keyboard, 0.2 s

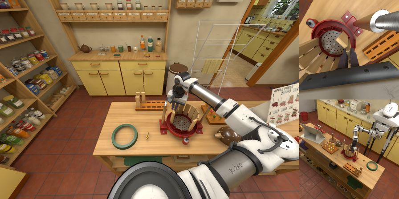R 163 499 434, -1 100 0, -87 -1 49, 9. Base. Head 0 44. Camera 667, 0 69 72, 100 0 0

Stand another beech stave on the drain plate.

> z15
